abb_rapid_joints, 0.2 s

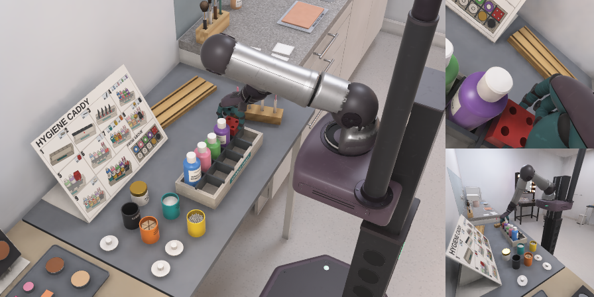R joints -13 75 -47 113 137 58 -123, 485 -151 86, -1 1 -100, 100 0 -1, 32, tips 15 15 124, 15 78 125, 6 45 63, -10 42 56, -22 42 51. Torso joints 817. Base. Camera -170 1067 1357, 35 -61 -71, -87 -49 0
MoveAbsJ [-13.4,75.1,-46.8,112.9,136.5,57.7,-123.0], vmax, fine, tool0;
g_MoveTo 31.9;
Set_thumb [14.7,14.7,124.3];
Set_index [14.8,78.3,125.3];
Set_middle [6.2,44.8,63.1];
Set_ring [-10.0,42.3,55.9];
Set_little [-21.8,41.8,50.7];
Set_torso [816.6];
Set_base [0.0,0.0,0.0];

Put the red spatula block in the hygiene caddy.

MoveAbsJ [-13.1,76.1,-46.3,112.3,137.5,57.8,-123.4], vmax, fine, tool0;
g_MoveTo 16.7;
Set_thumb [15.3,29.9,122.1];
Set_index [16.2,63.4,123.3];
Set_middle [6.2,44.4,63.2];
Set_ring [-10.1,42.6,55.7];
Set_little [-21.3,41.4,51.0];
Set_base [-0.1,-0.1,0.0];
